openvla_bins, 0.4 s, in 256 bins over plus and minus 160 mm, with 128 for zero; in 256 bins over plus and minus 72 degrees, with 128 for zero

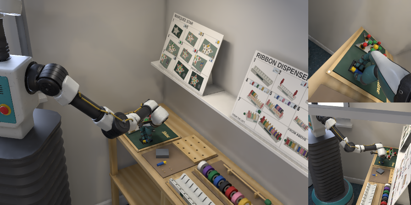R -39 195 1948, -1 87 49, -53 -42 74, 19, tips 15 30 124, 24 65 126, 7 63 125, -10 43 56, -22 42 51. Base. Camera 1160, 1 -87 -49

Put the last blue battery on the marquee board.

134 115 105 128 128 128 70 128 125 128 128 129 128 128 132 128 128 126 134 128 126 132 128 128 128
